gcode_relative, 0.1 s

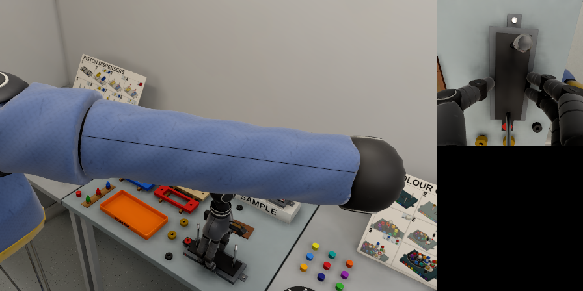R 524 -396 36, -2 0 -100, -100 1 2, 55, tips 0 -39 177, 15 38 178, -15 39 178. Base. Camera -131 -750 948, 72 41 -56, 54 -84 7

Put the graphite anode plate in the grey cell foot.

G91 G1 X0.0 Y0.0 Z0.0 A0.0 B0.0 C0.0 S60.6
M100 (index) 0.0 1.4 0.9
M100 (middle) 0.0 1.5 0.0
